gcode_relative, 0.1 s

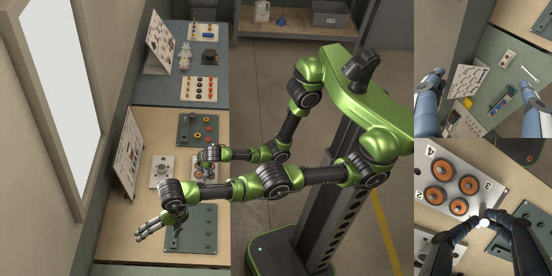R 488 -314 955, -1 3 -100, -21 98 3, 9, tips 0 -14 145, 12 12 146, -12 12 146. L 846 160 1351, 49 -4 -87, -87 -1 -49, 126, tips 0 75 145, 12 -74 147, -12 -74 147. Base. Camera 972 828 2561, -27 -63 -73, -93 35 4

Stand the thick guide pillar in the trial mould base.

T1 G91 G1 X-0.2 Y0.2 Z-1.1 A0.0 B0.0 C0.0 S0.0
